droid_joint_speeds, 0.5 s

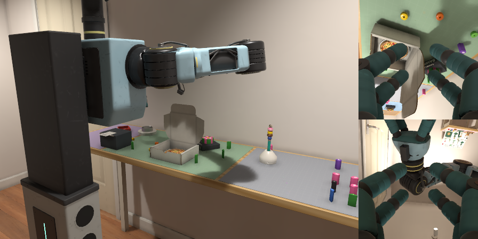R joints 97 38 -101 105 -8 26 -1, 447 96 1152, -3 98 -21, -99 -6 -14, 25, tips 19 -20 131, 19 20 131, -19 21 131, -19 -21 131. L joints 77 67 -75 112 -85 74 65, 474 210 1012, 14 -35 -93, 93 37 0, 24, tips 19 20 131, 19 -20 131, -19 -20 131, -19 20 131. Torso joints 731. Base. Camera -497 -673 1245, 81 55 -22, 56 -83 -1

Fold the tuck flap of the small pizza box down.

[0.62, -0.94, -0.81, -0.84, -0.51, 0.79, 0.90, 0.78, 0.000, 0.000, 0.000, 0.000, 0.000, 0.000, 0.000, 0.000, 0.000, 0.000, 0.000, 0.000, 0.00, 0.00, 0.00, 0.00, 0.00, 0.00, 0.00, 0.78, 0.000, 0.000, 0.000, 0.000, 0.000, 0.000, 0.000, 0.000, 0.000, 0.000, 0.000, 0.000, -0.001, 0.000, 0.000, 0.000]
